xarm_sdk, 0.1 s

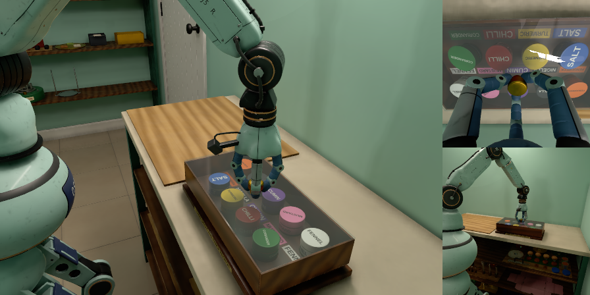R 427 -288 101, 1 -1 -100, 51 86 0, 18, tips 0 -17 143, 16 8 144, -15 8 144. Base. Camera 136 -768 494, 36 81 -47, 91 -40 0
arm.set_servo_cartesian([426.5, -288.4, 100.8, -179.8, 0.6, 149.0])
arm.set_gripper_position(110)
arm.move_thumb(0.0, -16.6, 143.3)
arm.move_index(15.8, 8.4, 143.7)
arm.move_middle(-15.0, 8.4, 143.8)
base.move(0.0, 0.0, 0.0)

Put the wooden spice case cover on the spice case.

arm.set_servo_cartesian([426.0, -287.8, 97.8, -179.8, 0.6, 149.0])
arm.set_gripper_position(171)
arm.move_thumb(0.0, 14.5, 120.4)
arm.move_index(-21.3, -15.4, 108.7)
arm.move_middle(22.1, -14.4, 108.8)
